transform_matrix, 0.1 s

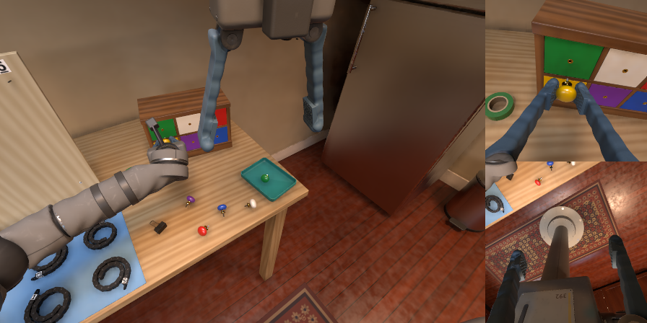R 327 -94 1255, 0 0 -100, 5 -100 0, 124. L 735 94 932, 89 13 -43, 15 -99 1, 23. Camera 100 -18 1430, 70 -16 -70, -22 -98 0
right matrix: 0.999 0.047 0.000 0.327 0.047 -0.999 0.000 -0.094 0.000 0.000 -1.000 1.255; gripper: 0.124
left matrix: 0.423 0.150 0.894 0.735 0.073 -0.989 0.132 0.094 0.903 0.009 -0.429 0.932; gripper: 0.023

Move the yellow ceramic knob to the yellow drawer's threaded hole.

left matrix: 0.423 0.151 0.894 0.735 0.074 -0.988 0.132 0.094 0.903 0.011 -0.429 0.892; gripper: 0.013
